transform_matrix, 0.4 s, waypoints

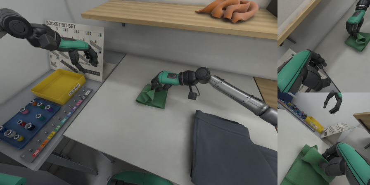R 533 -13 855, 13 40 -91, 17 89 42, 0, tips 20 46 122, 22 61 127, 3 53 125, -13 50 122, -28 52 109. L 484 270 1009, 6 -4 -100, -85 53 -7, 33, tips 15 -23 125, 21 -71 125, 4 -71 125, -12 -72 122, -27 -74 109. Base. Head 8 42. Camera 139 11 1286, 64 10 -76, 14 -99 -2
right matrix: -0.977 0.172 0.128 0.533 0.210 0.891 0.403 -0.013 -0.045 0.421 -0.906 0.855; gripper: 0.000; thumb: 0.020 0.046 0.122; index: 0.022 0.061 0.127; middle: 0.003 0.053 0.125; ring: -0.013 0.050 0.122; little: -0.028 0.052 0.109
left matrix: -0.530 -0.846 0.061 0.484 -0.848 0.529 -0.041 0.270 0.002 -0.074 -0.997 1.009; gripper: 0.033; thumb: 0.015 -0.023 0.125; index: 0.021 -0.071 0.125; middle: 0.004 -0.071 0.125; ring: -0.012 -0.072 0.122; little: -0.027 -0.074 0.109
base: 0.000 0.000 0.000
head: 0.140 0.733

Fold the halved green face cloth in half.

right matrix: -0.976 0.173 0.131 0.534 0.212 0.888 0.407 -0.014 -0.046 0.426 -0.904 0.855; thumb: 0.021 0.076 0.105; index: 0.019 0.033 0.115; middle: 0.004 0.045 0.120; ring: -0.013 0.049 0.122; little: -0.028 0.051 0.109
left thumb: 0.015 -0.022 0.125; middle: 0.004 -0.070 0.125
head: 0.139 0.733
